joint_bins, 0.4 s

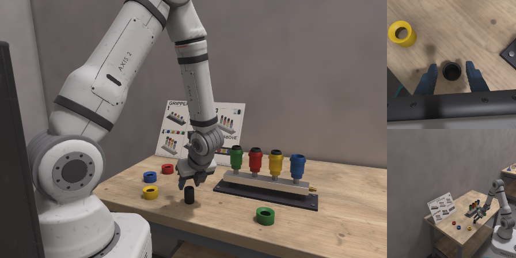R joints 45 30 138 89 34 20, 418 -179 66, 51 29 -81, 50 -87 0, 46. Torso joints 522. Camera -354 -274 432, 97 10 -23, 10 -100 -2

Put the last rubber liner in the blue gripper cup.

126 133 127 135 128 122 107 128
